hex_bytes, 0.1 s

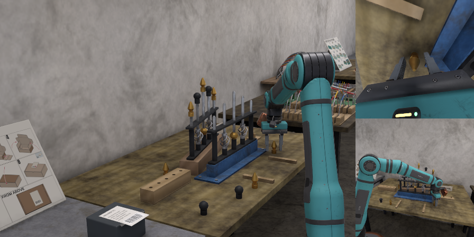R 418 625 1981, 0 100 0, -100 0 6, 48. Base. Camera 1410, -1 23 97, 100 3 0

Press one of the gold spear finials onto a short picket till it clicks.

8008008008008008008F3800800800
